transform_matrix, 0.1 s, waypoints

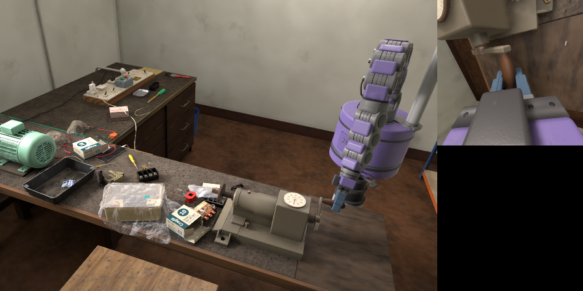R 535 217 153, 39 13 -91, -74 -54 -39, 26. Base. Camera 1461 685 938, -52 -68 -52, -82 57 7
matrix: 0.548 -0.742 0.387 0.535 -0.829 -0.543 0.134 0.217 0.111 -0.394 -0.912 0.153; gripper: 0.026
base: 0.000 0.000 0.000

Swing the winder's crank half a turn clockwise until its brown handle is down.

matrix: 0.555 -0.754 0.352 0.535 -0.826 -0.551 0.120 0.217 0.103 -0.357 -0.928 0.123; gripper: 0.023
